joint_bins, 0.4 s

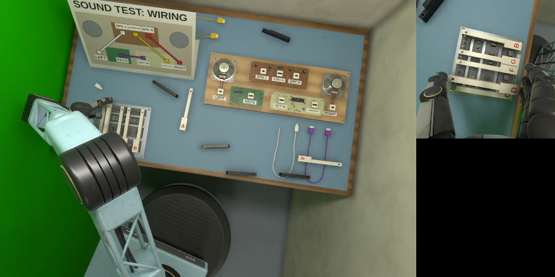R joints -25 47 40 106 129 -66 70, 465 418 72, 11 -39 -91, -92 -39 5, 152, tips 0 -96 174, 30 90 178, 0 91 178, -30 93 177. Torso joints 541. Base. Camera 500 14 1205, 6 3 -100, 39 -92 -1

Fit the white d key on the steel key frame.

127 130 127 128 127 127 127 255 128 128 128 128 128 128 128 128 128 128 128 128 128 128 128 128
